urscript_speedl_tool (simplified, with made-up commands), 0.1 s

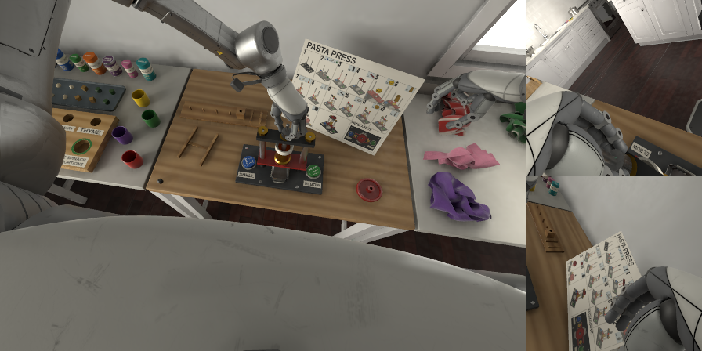R 439 429 349, -1 100 1, -44 -2 90, 37, tips 14 24 134, 25 77 135, 7 78 135, -11 43 71. L 65 526 374, 0 100 1, -78 0 62, 18, tips 16 -35 133, 27 -67 134, 9 -71 134, -11 -44 67. Base. Head 9 66. Camera 1582, 0 91 41, 100 0 0

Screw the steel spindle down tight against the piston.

right: speedl(in_tool([0.000, 0.000, 0.000, 0.00, 0.00, 0.00]), a=5)
right: rq_move(163)
right: set_thumb([0.000, 0.000, 0.000])
right: set_index([0.000, 0.000, 0.000])
right: set_middle([0.000, 0.000, 0.000])
right: set_ring([0.000, 0.000, 0.000])
left: speedl(in_tool([-0.004, 0.006, 0.002, -0.04, 0.04, 2.03]), a=5)
left: rq_move(248)
left: set_thumb([-0.010, 0.049, 0.040])
left: set_index([0.005, -0.027, 0.019])
left: set_middle([-0.003, -0.031, 0.020])
left: set_ring([0.000, 0.002, -0.015])
set_base([0.000, 0.000, 0.00])
set_head([0.00, 0.00])
